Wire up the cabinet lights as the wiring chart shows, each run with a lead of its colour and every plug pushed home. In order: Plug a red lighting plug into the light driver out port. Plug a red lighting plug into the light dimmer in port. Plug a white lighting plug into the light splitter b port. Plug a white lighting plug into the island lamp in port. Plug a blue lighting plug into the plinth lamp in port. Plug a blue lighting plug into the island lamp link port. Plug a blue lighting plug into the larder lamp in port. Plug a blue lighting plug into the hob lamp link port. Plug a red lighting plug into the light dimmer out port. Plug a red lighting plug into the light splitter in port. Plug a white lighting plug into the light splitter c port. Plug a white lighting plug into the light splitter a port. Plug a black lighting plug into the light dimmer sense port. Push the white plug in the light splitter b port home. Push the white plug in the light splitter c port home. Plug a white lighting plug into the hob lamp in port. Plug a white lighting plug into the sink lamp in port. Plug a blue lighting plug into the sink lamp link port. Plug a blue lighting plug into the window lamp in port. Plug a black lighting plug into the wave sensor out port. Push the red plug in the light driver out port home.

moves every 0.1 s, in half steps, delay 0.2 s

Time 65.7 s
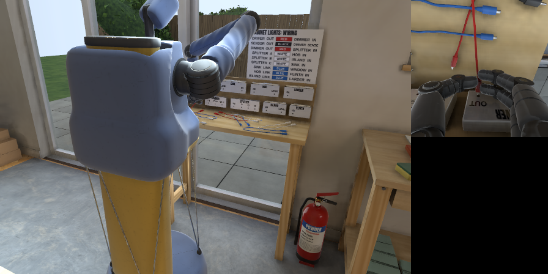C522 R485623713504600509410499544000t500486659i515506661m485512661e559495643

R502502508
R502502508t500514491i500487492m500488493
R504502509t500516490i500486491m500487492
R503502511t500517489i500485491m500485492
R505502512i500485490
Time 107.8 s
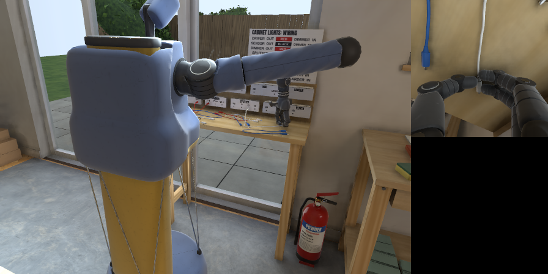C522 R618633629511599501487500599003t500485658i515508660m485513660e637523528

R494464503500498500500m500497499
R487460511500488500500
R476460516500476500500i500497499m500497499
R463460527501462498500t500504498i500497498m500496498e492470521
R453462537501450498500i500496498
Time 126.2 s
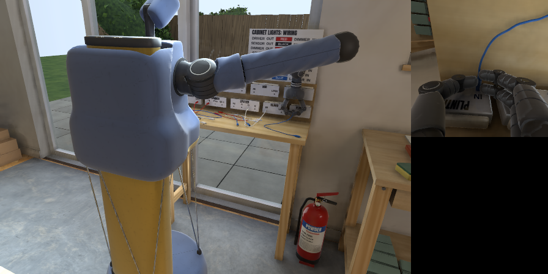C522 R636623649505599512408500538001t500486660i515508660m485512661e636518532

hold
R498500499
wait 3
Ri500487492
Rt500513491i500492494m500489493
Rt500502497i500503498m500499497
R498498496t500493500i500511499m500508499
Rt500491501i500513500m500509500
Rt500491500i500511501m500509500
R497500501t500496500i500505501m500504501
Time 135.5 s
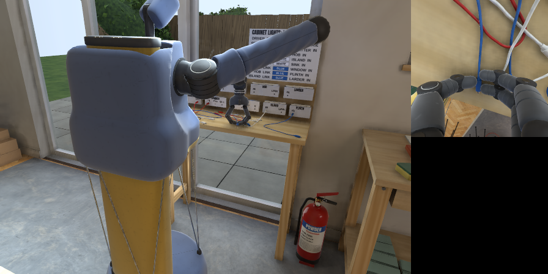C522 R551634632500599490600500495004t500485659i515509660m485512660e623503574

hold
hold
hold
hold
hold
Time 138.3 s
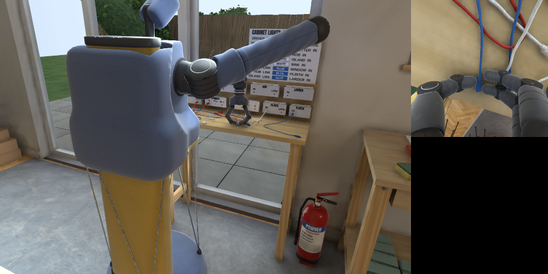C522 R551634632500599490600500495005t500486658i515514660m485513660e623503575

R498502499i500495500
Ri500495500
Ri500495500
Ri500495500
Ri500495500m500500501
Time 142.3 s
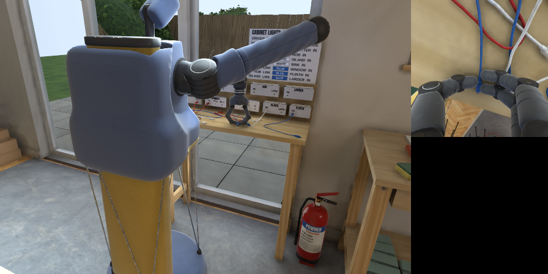C522 R551634632500599490600500495005t500484659i515509660m485513660e623503575

Ri500495500
Ri500495500
Rt500503499i500499500m500499500
Rt500504498i500499499m500498499
Rt500505498m500497499
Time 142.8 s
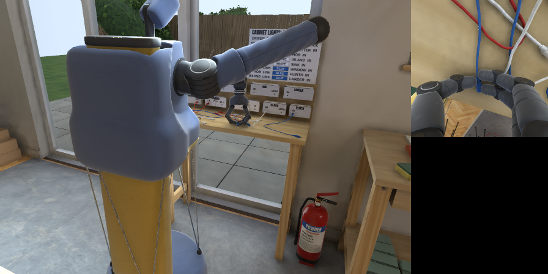C522 R551634632500599490600500495004t500483659i515505660m485514660e623503575

Ri500498499
Ri500498499m500496499
Rt500504498i500497498m500496498
hold
Rt500506498i500496498m500495498
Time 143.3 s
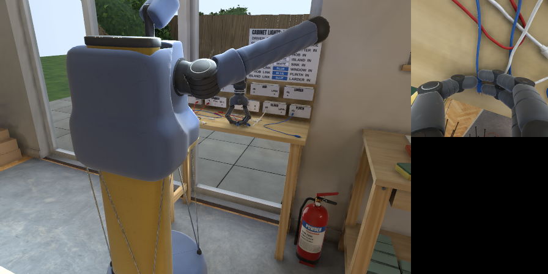C522 R551634632500599490600500495002t500485658i515506660m485514660e623503575

hold
R498500499t500506497m500494497
R498494499t500507497i500495497e502494497
R498486499t500506497i500495497e502486497
R497474501t500505498i500496498m500495498e501476498
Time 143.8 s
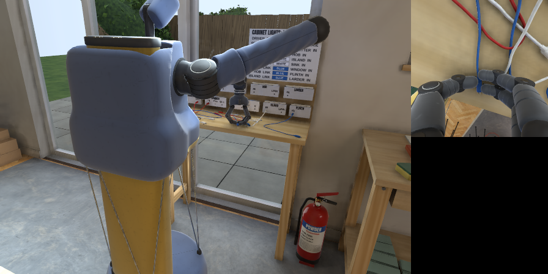C522 R551633632500599489600500495002t500486658i515506660m485514660e623503575

R497468501e502468497
R498460499e503462495
R497454498i500495497e501458494
R497456498e501460494
R498462499e502464497
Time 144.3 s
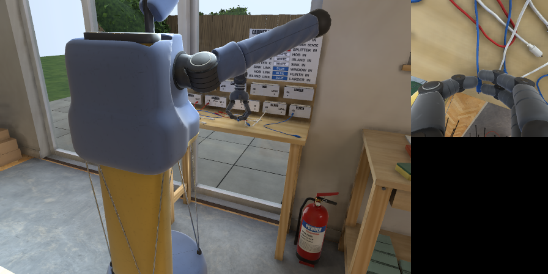C522 R551624632500599490600500495002t500486659i515507660m485513661e623494574

R498464499e503464499
R498460499e501460498
R497460498e502460497
R497460498e502462497
R498462499e501462498
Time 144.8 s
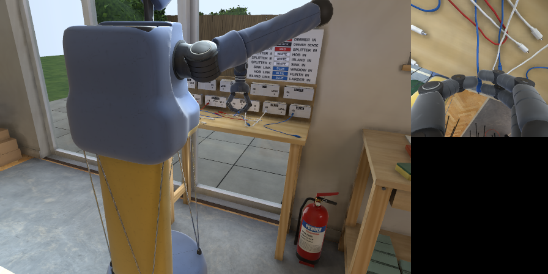C522 R551612632500599490600500495002t500486659i515506660m485513661e623483574

R498460499e502460497
R497460501e502460497
R496460500e502462497
R497466498e501466498
R497466498e502464497
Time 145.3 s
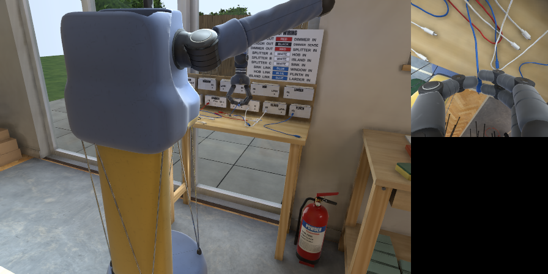C522 R551601632500599490600500495002t500486659i515506660m485513661e623472574

R498466499e502466497
R498464499e502466497
R498466499e504466498
R497462498e502462497
R497464498e501462498
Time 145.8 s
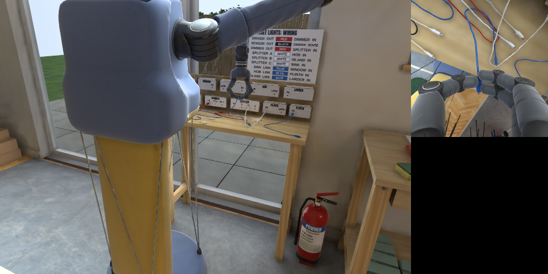C522 R551592632500599489600500495002t500486659i515506660m485513661e623463574

R497460498e502462497
R497460501e502462497
R497462501e502464497
R497464498e502464497
R497462498e502462497
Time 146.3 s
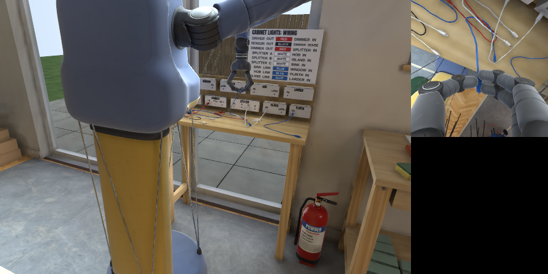C522 R551582632500599490600500495001t500486659i515506660m485513661e623453574

R497462498e502462497
R498464499e502464497
R498466499e502464497
R498466499e502466497
R497464498e502464497
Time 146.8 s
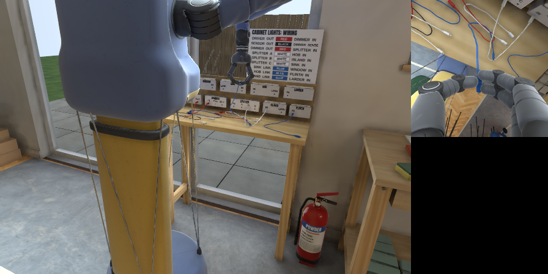C522 R551572632500599490600500495001t500486659i515506660m485513661e623443574

R497462498e502462497
R496462500e502462497
R496464500e502466497
R497470498e504470498
R498476499e503470502
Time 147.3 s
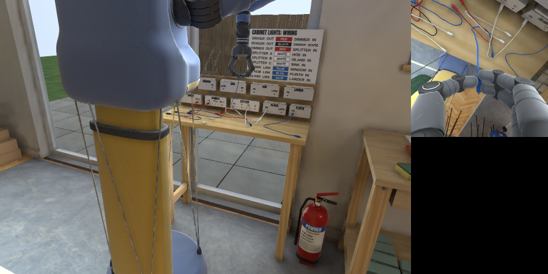C522 R551563632500599490600500495001t500486659i515506660m485513661e623433574

R498484499e501476503
hold
R497498498
hold
hold
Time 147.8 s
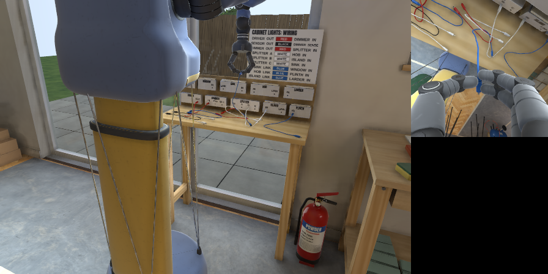C522 R552560632500599489600500495001t500486659i515506660m485513661e623428575

hold
R496496500500504500500t500507496i500494497m500494497
R495494501500510500500t500510494i500492495m500492495
R496492502500518500500t500511494i500491495m500491495
R496488502500524500500
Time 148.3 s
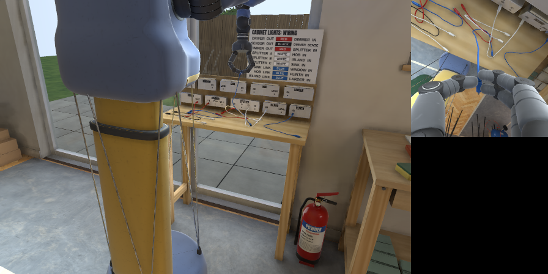C522 R551558633499599489599500490001t500486659i515506660m485513660e623428575

R495482504500534500500
R494478506500544500500
R493474508500554500500t500511493i500490495m500490495e506496478
R492470509498560499500t500513492i500489494m500489494e505492480
R494468510498562499500t500514491i500488493m500488494e506494478
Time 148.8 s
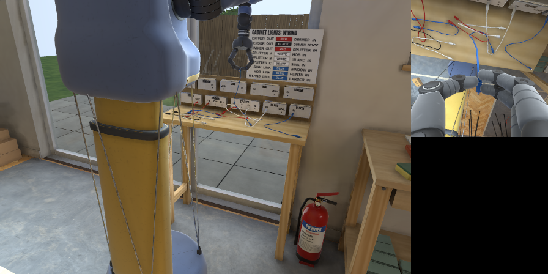C522 R551554634495599490591500458001t500486659i515506660m485513660e624428571

R494468510500562500500t500515490i500488492m500487493e507498472
R492468509500564500500e507498472
R492470509500564500500e506500474
R492468509500564500500i500488493e509502473
R492468509500562500500e505496475
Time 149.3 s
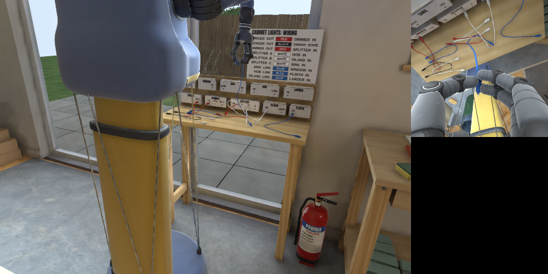C522 R549545637490599494552500414000t500486659i515505660m485512660e626426565

R492468509499562502500
R492470509499564502500
R492468509500564500500
R493468508500562500500e500490481
R490468508500564500500
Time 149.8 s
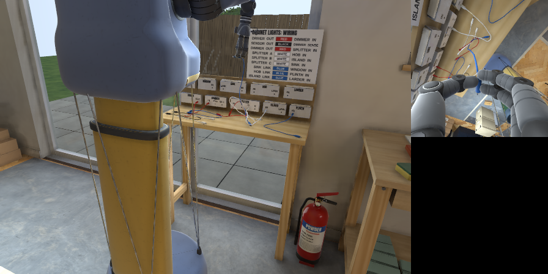C522 R548536640488599502490500401000t500486659i515505660m485512660e627426559

R490468508500564500500
R492470509500562500500
R492470509500562500500e494486494
R490468508500564500500e490480497
R490468508500564500500e492482498
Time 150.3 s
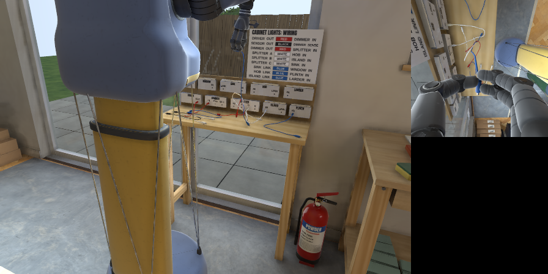C522 R547527643490599508436500423000t500486659i515504660m485512660e626423557

R492468509500564500500e489482503
R491468511500564500500e490480506
R491468511500564500500e485476510
R491468511501564498500e483472513
R490468508501564498500e477466515
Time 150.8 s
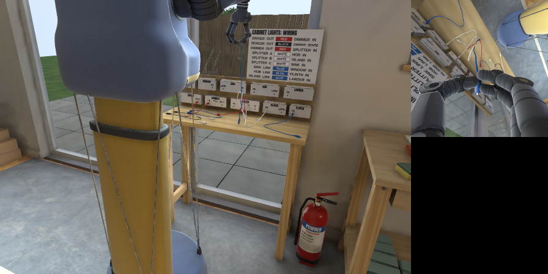C522 R545519646495599513406499467000t500486659i515504660m485512660e623417558

R490470508498562499500e469444510
R490470508500562500500e464442509
R489470510501560498500e471456513
R491474507501552498500e479474516
R493478508500544500500e481476512
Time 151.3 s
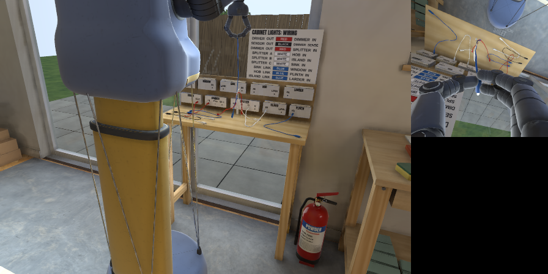C522 R544511649503599514403500524000t500486659i515504660m485512660e616405562

R495484504500534500500e477468503
R495488501498524499500e473460498
R495492501500512500500e480472495
R496498500500504500500
R498500499
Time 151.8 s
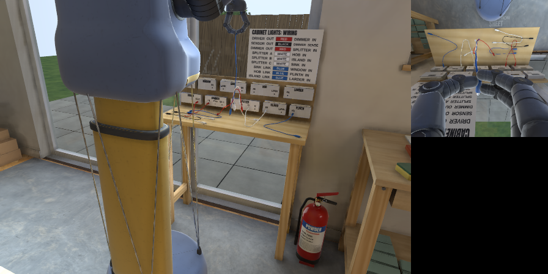C522 R543507650507599512413500550000t500486659i515504660m485512660e610396563

hold
hold
hold
hold
hold
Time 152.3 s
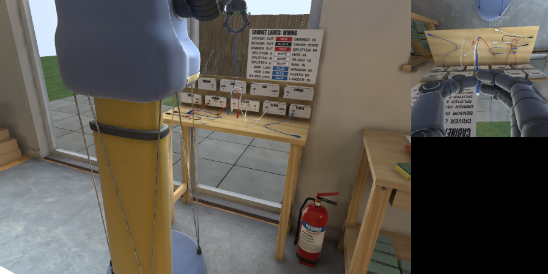C522 R544507650507599512413500550000t500488659i515499657m485512660e610396563

Rt500514491m500486493
hold
hold
hold
hold
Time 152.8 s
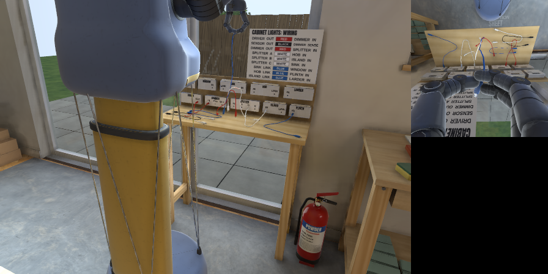C522 R544507650507599512413500550000t500489659i515499657m485512661e610396563

hold
hold
hold
hold
hold
